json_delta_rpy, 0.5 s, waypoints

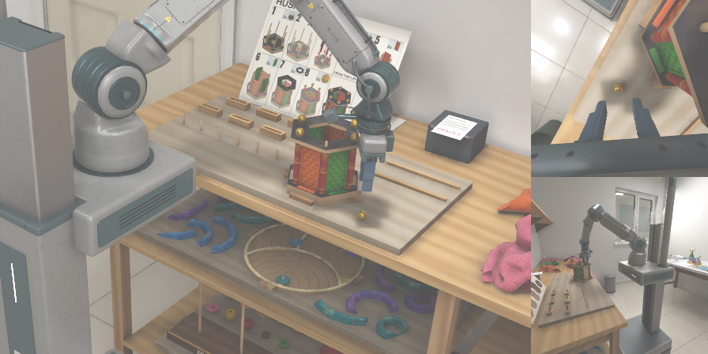R 410 -387 113, 0 0 -100, 80 60 0, 34. Base. Camera -1044 -1118 1027, 72 49 -50, 58 -81 5

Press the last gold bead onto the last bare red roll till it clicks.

{"arm": {"position": {"x": -2.1, "y": -2.4, "z": -56.1}, "rotation": {"roll": -0.1, "pitch": -0.1, "yaw": 0.1}}, "base": {"forward": 0.2, "left": 0.0, "turn_left": 0.0}}
